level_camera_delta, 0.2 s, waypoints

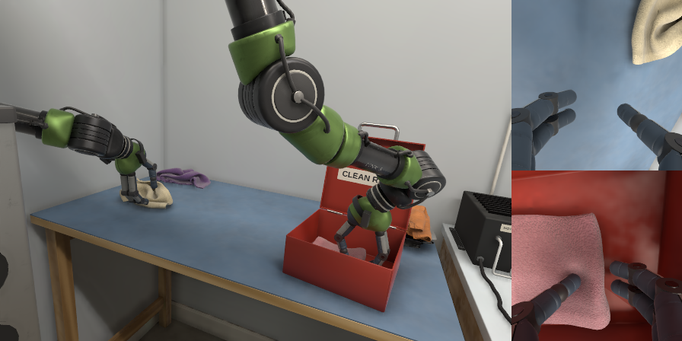R 258 359 626, -5 100 2, 85 6 -52, 32, tips 0 -26 146, 12 22 147, -12 22 147. L -277 289 803, 23 90 38, 25 -43 87, 44, tips 0 31 145, 12 -30 147, -12 -30 147. Base. Camera 397, 2 25 97, 100 -7 0

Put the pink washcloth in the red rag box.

R501486500500500500498t500501500i500500500m500500500 L499500500500500500501t500500500i500499500m500500500 B500500500
